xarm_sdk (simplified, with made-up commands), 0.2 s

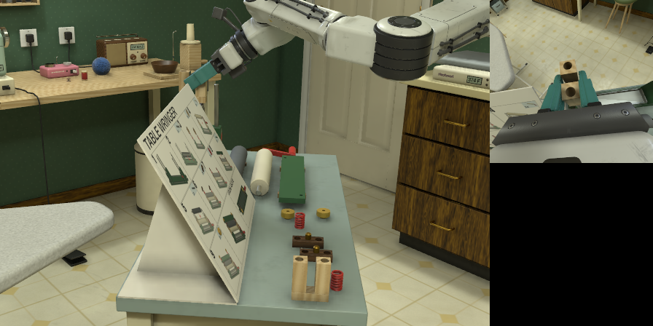R 872 322 257, 72 37 -59, 46 -89 0, 28. Base. Camera 76 1376 517, 50 -80 -32, -84 -53 2
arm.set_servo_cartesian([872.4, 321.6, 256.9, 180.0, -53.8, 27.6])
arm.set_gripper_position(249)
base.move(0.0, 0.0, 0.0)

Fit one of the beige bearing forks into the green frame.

arm.set_servo_cartesian([872.5, 322.4, 244.5, 180.0, -53.9, 27.6])
arm.set_gripper_position(105)
base.move(0.0, -0.1, 0.0)
